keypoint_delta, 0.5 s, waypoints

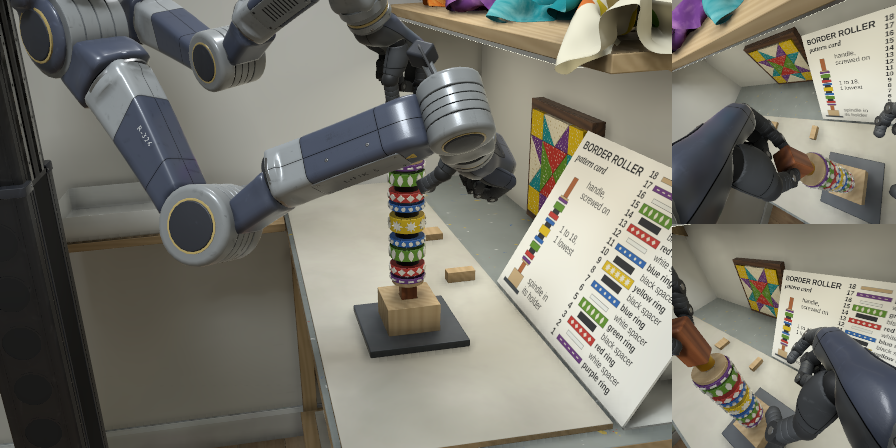R 138 274 855, -33 70 63, 89 0 46, 38, tips 15 10 114, 15 83 115, 6 43 74, -10 40 66, -22 39 59. L 87 192 943, 0 100 0, -64 0 -76, 10, tips 15 -28 124, 16 -63 125, 6 -43 69, -10 -40 61, -21 -40 55. Base. Camera 544, -2 35 94, 100 5 0

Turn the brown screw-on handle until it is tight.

R500500500496500499504500503t500500500i499500500m500500500r500500500l500500500 L501500500498500522499500477t502478493i503521492m500500495r500499496l499499496 B500500500
